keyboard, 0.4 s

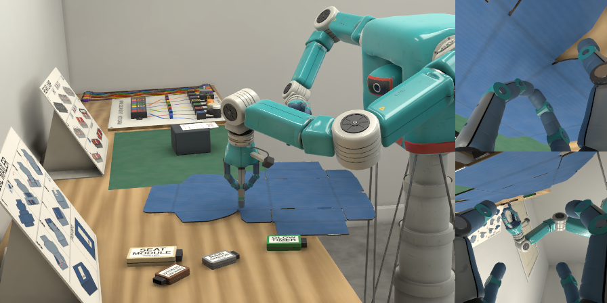R 184 472 2002, -7 28 -96, 46 -84 -28, 96, tips 0 -55 123, 54 0 123, 0 54 123, -54 0 123. L 13 516 1603, -2 96 28, -5 27 -96, 121, tips 0 68 123, 5 0 121, 0 -66 123, -5 0 122. Base. Camera 1372, -1 26 97, 100 4 0

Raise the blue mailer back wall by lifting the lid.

R> a57 r5 s44 i12 e9 l11 L> a18 r3 s13 i5 q2 x1
